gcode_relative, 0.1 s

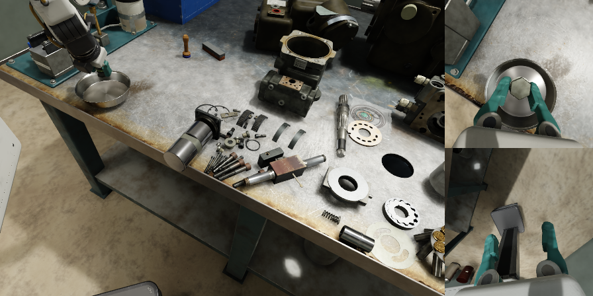R 398 -263 328, 0 0 -100, 0 -100 0, 72. L 194 602 85, 9 48 -87, 88 -46 -16, 25. Camera 324 -104 530, 21 61 -76, 96 -27 5

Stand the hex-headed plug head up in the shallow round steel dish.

T2 G91 G1 X-0.6 Y1.4 Z-3.1 A-0.9 B-3.0 C2.8 S0.0
